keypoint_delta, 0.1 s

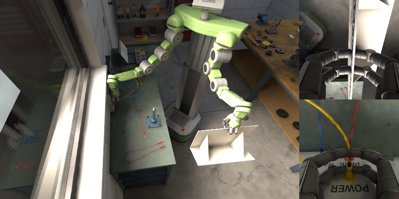R -304 1138 910, -4 100 -1, 14 0 -99, 0, tips 18 -5 129, 18 4 129, -18 10 128, -18 -10 129. L 533 1009 546, 0 100 -1, 10 -1 -100, 0, tips 18 13 129, 18 -2 128, -18 -2 129, -18 13 129. Base. Camera 1250, -1 78 63, 100 1 0

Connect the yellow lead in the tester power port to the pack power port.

R492497499498500504499500495t500519485i500472475m500472478r500530477 L499499500500500500500500500t500490493i500517485m500517485r500482488 B500500500
